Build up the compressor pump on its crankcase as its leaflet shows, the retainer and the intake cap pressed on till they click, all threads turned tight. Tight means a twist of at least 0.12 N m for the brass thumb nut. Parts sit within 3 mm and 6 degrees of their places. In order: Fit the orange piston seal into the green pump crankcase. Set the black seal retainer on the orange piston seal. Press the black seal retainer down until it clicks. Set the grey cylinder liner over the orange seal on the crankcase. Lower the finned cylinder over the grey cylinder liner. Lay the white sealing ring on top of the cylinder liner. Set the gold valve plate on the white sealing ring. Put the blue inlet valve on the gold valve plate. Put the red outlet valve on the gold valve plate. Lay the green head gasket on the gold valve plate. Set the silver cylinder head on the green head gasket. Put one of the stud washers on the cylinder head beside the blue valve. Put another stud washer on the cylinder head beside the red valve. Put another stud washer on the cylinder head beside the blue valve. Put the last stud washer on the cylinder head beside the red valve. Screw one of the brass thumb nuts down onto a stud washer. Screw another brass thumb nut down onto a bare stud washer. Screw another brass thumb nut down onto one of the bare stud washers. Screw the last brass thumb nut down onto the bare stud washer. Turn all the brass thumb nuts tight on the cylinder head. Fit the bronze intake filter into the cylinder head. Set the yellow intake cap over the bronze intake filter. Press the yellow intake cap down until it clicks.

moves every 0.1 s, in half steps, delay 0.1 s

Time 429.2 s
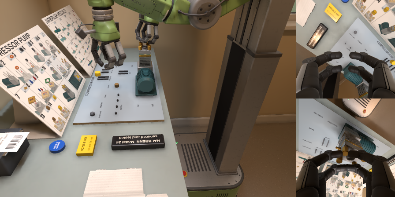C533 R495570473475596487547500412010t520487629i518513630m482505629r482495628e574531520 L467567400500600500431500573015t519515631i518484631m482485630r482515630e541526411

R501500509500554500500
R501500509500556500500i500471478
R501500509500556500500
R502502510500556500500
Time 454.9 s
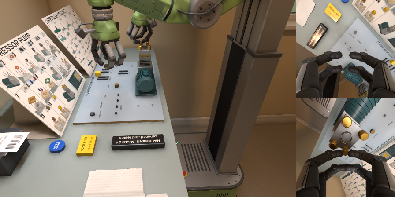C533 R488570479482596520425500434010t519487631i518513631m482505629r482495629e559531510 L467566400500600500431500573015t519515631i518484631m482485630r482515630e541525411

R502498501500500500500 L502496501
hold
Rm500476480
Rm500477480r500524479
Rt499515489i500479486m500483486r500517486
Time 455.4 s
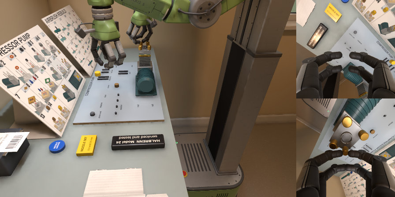C533 R488570479482596520425500434010t519487631i518513631m482505629r482495629e559531510 L467566400500600500431500573015t519515631i518484631m482485630r482515630e541525411

R501500503t500505498i500493497m500496497r500504497
R501500503500502500500t500499500i500500501m500503500r500497500
R500500504500504500500t500498500i500501500m500504501r500496501
R500498504t500497500i500502500m500505500r500495500 L502500501
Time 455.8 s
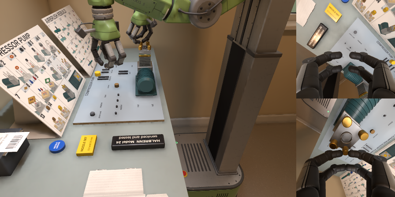C533 R488570479482596521424500435011t519486631i518513631m482507629r482492630e559530510 L468566400500600500431500573015t519515631i518484631m482485630r482515630e541525411

R501490503500500500500t500497500i500503500
R504478502500492500500t500494499i500507499m500508500r500492500
R508474497498474495500t500497500i500505500m500509501r500491501
R511476494497452492500t499499500i500502500
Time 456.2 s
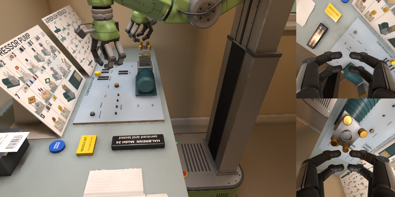C533 R489566479482597519429501429022t519481631i518519631m482515629r482485630e560529511 L467566400500600500431500573015t519515631i518484631m482485630r482515630e541525411

R515486491496424488500m500504501
R517494490494402489500 L502498501
R518498488493392491500
R518498488493390495500
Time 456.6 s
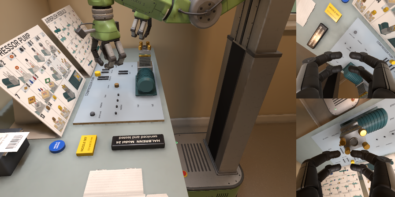C533 R492565476482598503486501401021t518482631i518518631m482518630r482481630e564528514 L467566400500600500431500573015t519515631i518484631m482485630r482515630e541525411

R518500488493390501500r500501500
R520500489493392506500e534492518
R520500489494396510500e532490516
R517502490492406514500
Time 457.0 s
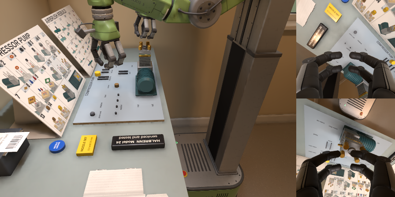C533 R495565473484598485560498420021t518482631i518518631m482519630r482482630e571526518 L467566400500600500431500573015t519515631i518484631m482485630r482515630e541525411

R512512492495436511500
R506522496497466507500
R503526499
R502522501
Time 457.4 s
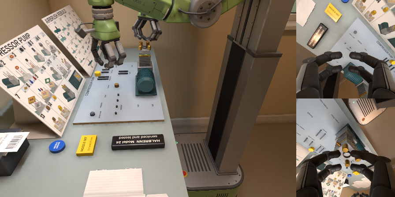C533 R497569472484596477582500443021t518482631i518518631m482519630r482482630e574527519 L467566400500600500431500573015t519515631i518484631m482485630r482515630e541525411

R502512501500500500500
hold
hold
hold
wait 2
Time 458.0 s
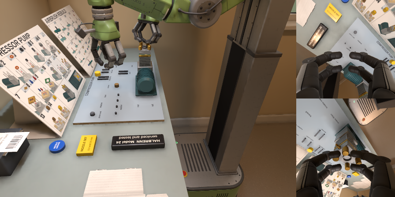C533 R497570472484596477582500443021t518482631i518518631m482519630r482482630e574528519 L467566400500600500431500573015t519515631i518484631m482485630r482515630e541525411

hold
R502500501
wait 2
R503500499t500501499i500499499
Rt500505499i500495499m500495500r500505500
R504500502i500495500
R504500502500502500500t500504500i500495500r500505500
Rt500498500i500495500m500495500r500505500
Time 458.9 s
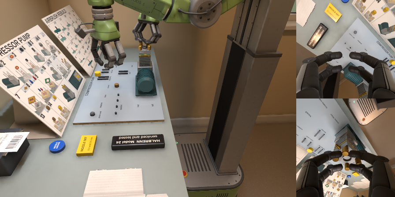C533 R497570472484596477582500442013t518486631i518514631m482514630r482486630e574528519 L467566400500600500431500573015t519515631i518484631m482485630r482515630e541525411

R502500501i500501500m500495500r500505500
Ri500501500r500505500
R502500501500502500500m500495500r500505500
R502500501500506500500m500495500r500505500
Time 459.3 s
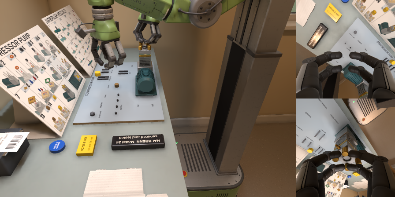C533 R497571472484596477581499441015t518483630i518515631m482509630r482492630e574528519 L468566400500600500431500573015t519515631i518484631m482485630r482515630e541525411

R498498504500522500500m500495500r500504500
R496498505500542500500t500505498i500494497m500495497r500505497
R496498505499552502500t500513494i500482490m500485489r500515489
R498498506499554502500t500519489i500474482m500477480r500524480
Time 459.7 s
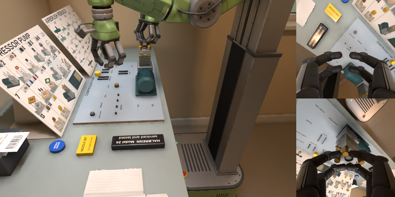C533 R496570473479596482564499423011t518486629i518513630m482506630r482495630e575529520 L467566400500600500431500573015t519515631i518484631m482485630r482515630e541525411

R499500508500554500500t500518488i500473480m500475479r500525478
R499500508500554500500t500519488i500472479m500475480r500526479
R499500508500554500500t501519487
R499500508500554500500
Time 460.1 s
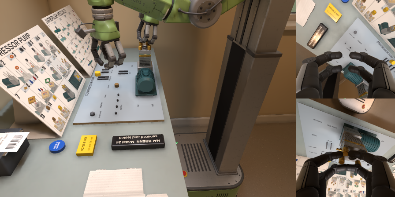C533 R495570474474596491530500405010t517487630i518513630m482506629r482496629e574530521 L467566400500600500431500573015t519515631i518484631m482485630r482515630e541525411

R501502509500554500500i500471478
R502502510500554500500
R503502508500554500500
R505502509500556500500
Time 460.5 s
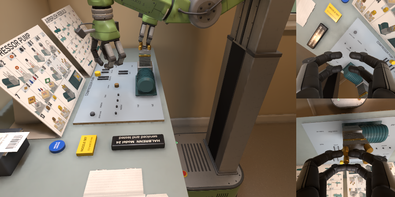C533 R495570476472596502492500400010t519488630i518514631m482506629r482496629e572531520 L467566400500600500431500573015t519515631i518484631m482485630r482515630e541525411

R505502509500556500500
R505502509500556500500
R505502509500554500500e483494489
R502502510500552500500e486492488
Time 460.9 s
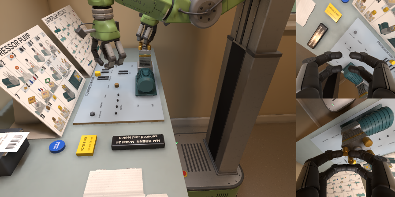C533 R496570478475596513454500411010t519488630i518513630m482506629r482496629e568531518 L468566400500600500431500573015t519515631i518484631m482485630r482515630e541525411

R501502509500534500500
hold
hold
hold
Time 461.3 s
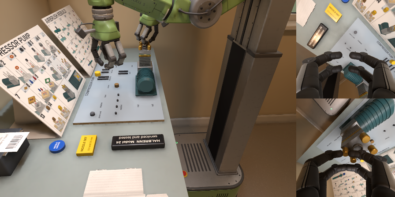C533 R496570478478596516442500419010t519488630i518513630m482506629r482496629e567530516 L468566400500600500431500573015t519515631i518484631m482485630r482515630e541525411

hold
R501502507500526500500
R504502510500548500500
R503502508500538500500
hold
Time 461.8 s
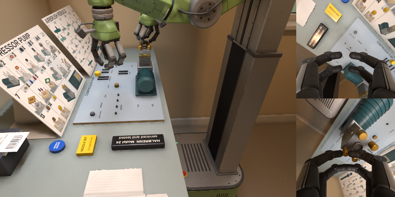C533 R497570479482596520426500433010t519487630i518513630m482506629r482496629e565530515 L467566400500600500431500573015t519515631i518484631m482485630r482515630e541525411

hold
hold
hold
R501500503500500500500 L501494503
hold
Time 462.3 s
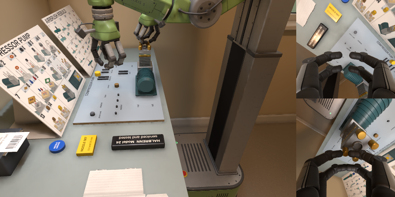C533 R497570479482596520425500434010t519487630i518513630m482506629r482496629e565530515 L467566400500600500431500573015t519515631i518484631m482485630r482515630e541525411

hold
hold
R500498504500502500500t499512492i501481488m500483488r500517488
R500498506500504500500t500502499i500496499m500496499r500504499
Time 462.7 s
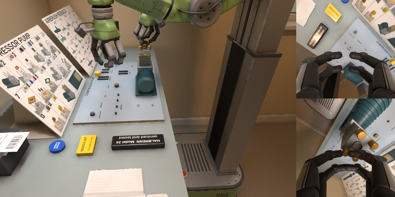C533 R497570479482596520425500434010t519487631i518513631m482506629r482496630e565529515 L467566400500600500431500573015t519515631i518484631m482485630r482515630e541524411

Rt500499500i500501500m500501500r500499500
R500496506t500498500m500502500r500498500
R500488504t500497500i500503500m500503499r500497499
R501478503500494500500t500497500i500503500m500503499r500497499
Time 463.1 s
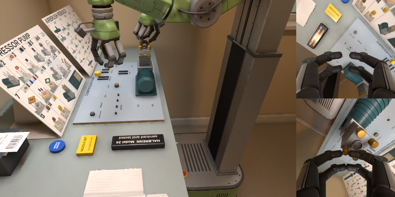C533 R496569480483596521424500435013t519485631i518514631m482508630r482493630e565529514 L467566400500600500431500573015t519515631i518484631m482485630r482515630e541524411

R503474499499476497500t500494500i500506500m500510500r500490500
R505476493497454492500t500497500i500504500m500509501r500489501
R504486491496426488500i500501500
R503494488495404487500t499501500
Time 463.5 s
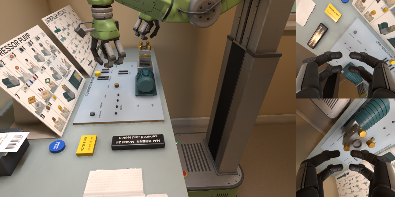C533 R497565478482597513448502415022t519481631i518519631m482517630r482483631e566527515 L467566400500600500431500573015t519515631i518484631m482485630r482515630e541524411

R503498488493392491500r500499500 L502498501
R501498487493390495500
R501500487493392501500
R504500486493392506500e522490509
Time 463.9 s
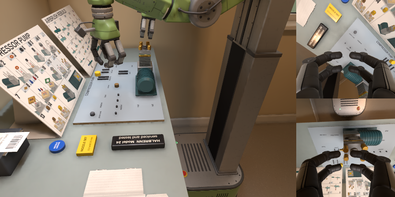C533 R497565475483598495523499403020t518482631i518518631m482518630r482482631e570526518 L467565400500600500431500573015t519515631i518484631m482485630r482515630e541524411

R504500486494394510500
R503502488493404512500
R503510493494434510500
R503520497497462507500
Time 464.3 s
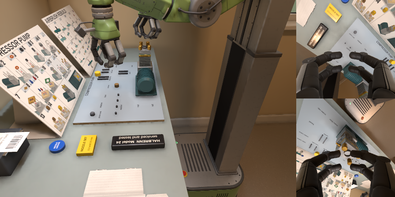C533 R497566472485597479578499437020t518482631i518518631m482518630r482482631e573525519 L467565400500600500431500573015t519515631i518484631m482485630r482515630e541524411

R503526499498484504500
R502522501
R502512501
R502504501
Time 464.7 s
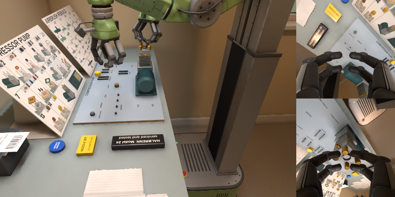C533 R497570472485596477582499443020t518482631i518518631m482518630r482482631e574526519 L467566400500600500431500573015t519515631i518484631m482485630r482515630e541524411

hold
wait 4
R502502501
hold
hold
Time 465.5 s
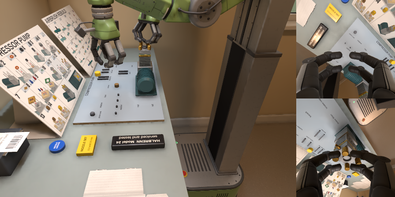C533 R497571472485596477582500443020t518482631i518518631m482518630r482482631e575527519 L467566400500600500431500573015t519515631i518484631m482485630r482515630e541524411

hold
Rt500505500i500495500m500495500r500505500
hold
R504498502499502502500t500505500i500495500r500505500
Rt500499500i500495500m500495500r500505500
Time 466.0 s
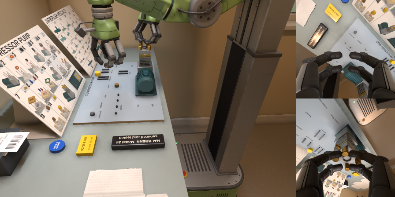C533 R497570472484596477582500442013t518486631i518514631m482514630r482486631e575527519 L467566400500600500431500573015t519515631i518484631m482485630r482515630e541524411

R502500501500502500500i500500499r500505500
R502500501m500495500r500505500
Ri500501499m500495500r500505500
R501500503500504500500m500495500r500505500
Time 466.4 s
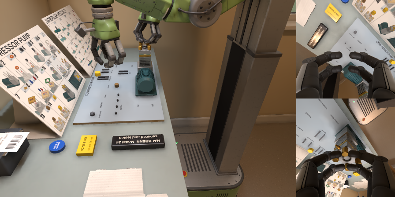C533 R497570472484596477581500442014t518484631i518514630m482509630r482492631e575527519 L467565400500600500431500573015t519515631i518484631m482485630r482515630e541524411

R498500504500522500500m500495500r500504500
R498498504500542500500t500509495i500489494m500490493r500510493
R498498506500552500500t500516491i500479487m500481485r500520484
R497498507500554500500t500520487i500473480m500475477r500526476
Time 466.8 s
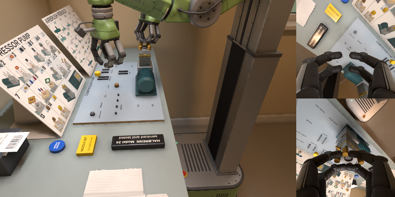C533 R496570473479596482564500423010t518487630i518513630m482505629r482495630e575528520 L467565400500600500431500573015t519515631i518484631m482485630r482515630e541524411

R497500507499554502500m500476480r500525479
R497500507500556500500t501519486i500471479m500475479r500526478
R497500507500556500500m500475480r500526479
R497500507500554500500
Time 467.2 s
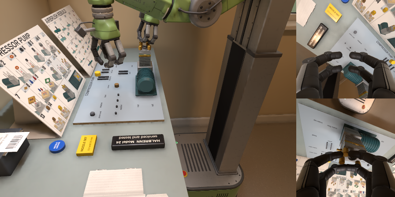C533 R496570475474596491530500405010t518488631i518514630m482506629r482495629e575529521 L468565400500600500431500573015t519515631i518484631m482485630r482515630e541524411

R499502508500554500500
R498502510500556500500
R498502510500556500500e487496495
R500502511500556500500
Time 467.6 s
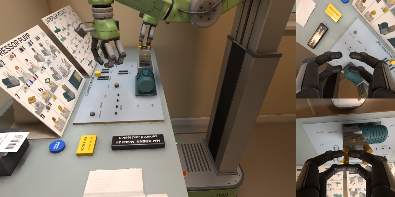C533 R495570476472596502491500400010t519487631i518513630m482506629r482496630e572529520 L468565400500600500431500573015t519515631i518484631m482485630r482515630e541524411

R502502512500556500500
R501502513500556500500
R502502512500554500500
R502502512500552500500
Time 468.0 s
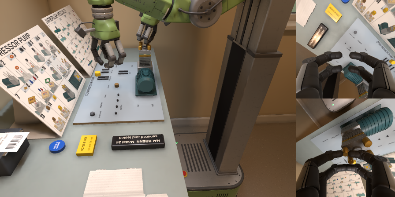C533 R496570478475596512454500411010t519488631i518513630m482506629r482496630e569529518 L468566400500600500431500573015t519515631i518484631m482485630r482515630e541524411

R502502512500534500500
R501502509
hold
hold
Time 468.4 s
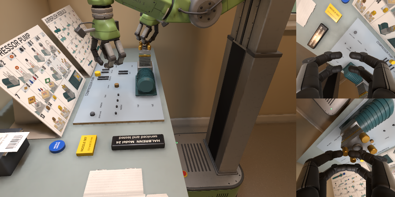C533 R496570478477596516442500419010t519487631i518513630m482506629r482496630e567529517 L467566400500600500431500573015t519515631i518484631m482485630r482515630e541524411

hold
R502504510500526500500
R504504512500548500500t500520484i500471480m500474479
R504502510500538500500
hold
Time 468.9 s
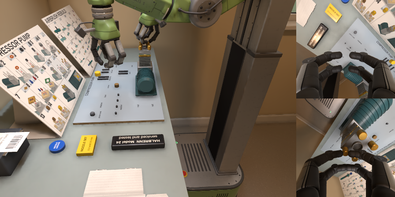C533 R497570479481596520425499433010t520488631i518513630m482506629r482496630e565529515 L467566400500600500431500573015t519515631i518484631m482485630r482515630e541524411

R501504507
hold
hold
R501500503500500500500 L501494503
hold
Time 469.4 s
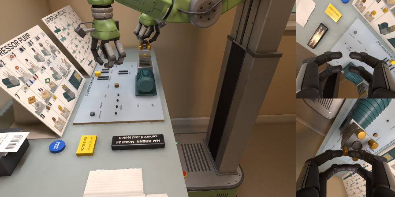C533 R497570479481596520425499434010t520487631i518513630m482506629r482496630e565529515 L467565400500600500431500573015t519515631i518484631m482485630r482515630e541524411

hold
L504498502
R502500501t498520484i501472479 L504492502
Ri501472479
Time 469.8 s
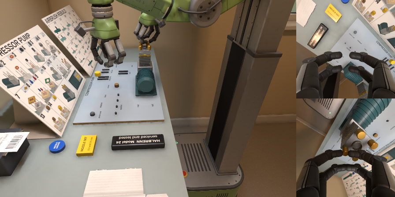C533 R497570479481596520425499434010t519487631i518513630m482506629r482496630e565529515 L468564400500600500431500573015t519515631i518484631m482485630r482515630e541524411

Ri500472480m500475479r500525478
R501500503t501520485r500524478
R502500501m500476479 L500494500
R502500501m500477479r500523478
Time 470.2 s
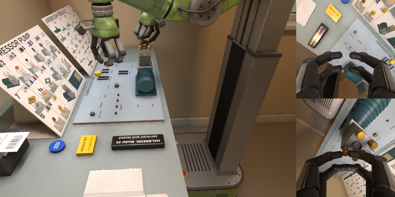C533 R497570479481596520425499434010t518487631i518513631m482506629r482495630e565529515 L468564400500600500431500573015t519515631i518484631m482485630r482515630e541523411

Ri500472478
Ri500471478m500478479r500522478
Rt499516488i500476483m500483484r500517484
R501504503500502500500t500507496i500489495m500495495r500505495
R501504507t500499500i500500501m500505501r500495501
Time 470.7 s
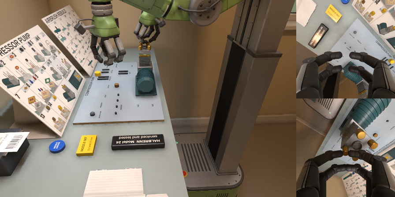C533 R497570479481596520425499434010t518488631i518513631m482506628r482495628e565529515 L467564400500600500431500573015t519515631i518484631m482485630r482515630e540523411

R501504509501502498500i500501500m500506502r500494502
Rt500498500i500502500m500507501r500494501
R501494507t500497500i500503500r500496501
R500482504500496500500t500494500i500506500m500506500r500494500
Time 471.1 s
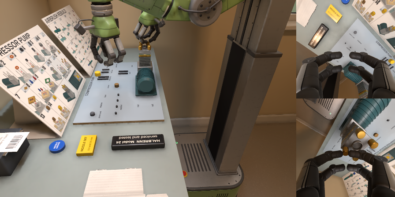C533 R497570479482596521424500435012t518486631i518514631m482512629r482490629e565529515 L467564400500600500431500573015t519515631i518484631m482485630r482515630e540523411

R500474496499478497500i500507500m500508501r500491501 L503498503
R498476484497458492500t500498500i500503500
R493484471496428488500i500499500m500504501
R487494462495404487500i500498500m500501501
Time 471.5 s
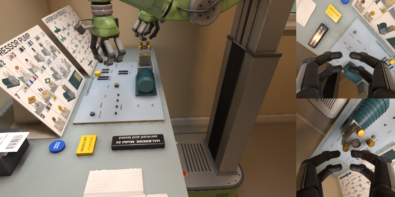C533 R496565478482597515439501421023t518481631i518520631m482519630r482481630e564526514 L467564400500600500431500573015t519515631i518484631m482485630r482515630e541523411

R485498459493392491500r500500501
R483498458493390495500r500501500
R485498459493388501500m500499500e494492498
R486500460491390505500
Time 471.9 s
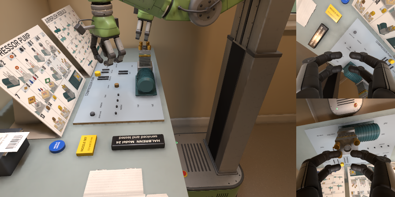C533 R492565468483599498513500401020t518482631i518518631m482520630r482481631e563525513 L467564400500600500431500573015t519515631i518484631m482485630r482515630e541523411

R488500460492394510500m500499500r500501500
R487500462492402514500m500499500
R492508473495430513500
R495518485496462509500
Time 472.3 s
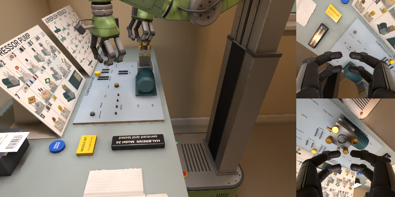C533 R489565459484597480575499434020t518482631i518518631m482519630r482482631e562526512 L467564400500600500431500573015t519515631i518484631m482485630r482515630e541523411

R500524496
R502524501
R503516503500500500500
hold
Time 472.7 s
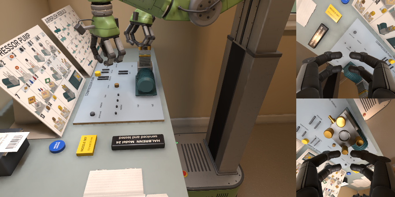C533 R489570458484596477582500443020t518482631i518518631m482518630r482482631e562527513 L467564400500600500431500573015t519515631i518484631m482485630r482515630e541523411

hold
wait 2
Rt500505500i500495500m500495500r500505500
R500498500
R500498500500502500500i500495500r500505500
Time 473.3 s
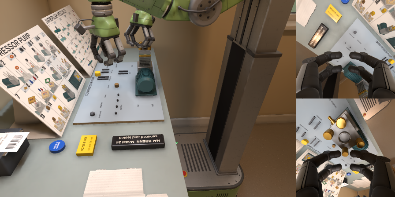C533 R489570458484596478582500443014t519485631i518515631m482515630r482485631e562527513 L467564400500600500431500573015t519515631i518484631m482485630r482515630e541523411

Rt500498500i500495500m500495500r500505500
R502500501i500500499m500495500r500505500
R502500501500502500500i500500499r500505500
Rm500495500r500505500
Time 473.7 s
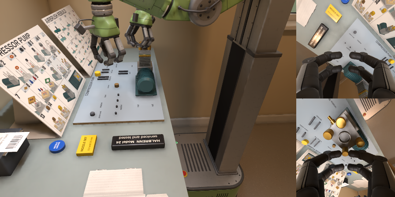C533 R489570458484596478581500442015t518483631i518514631m482510630r482490631e562527513 L467564400500600500431500573015t519515631i518484631m482485630r482515630e541523411

R501498503500504500500m500495500r500505500
R498498504499522502500m500495500r500504500
R498500506499542502500t500505498i500494497m500496497r500505497
R498500506500552500500t500513493i500483490m500486489r500515488
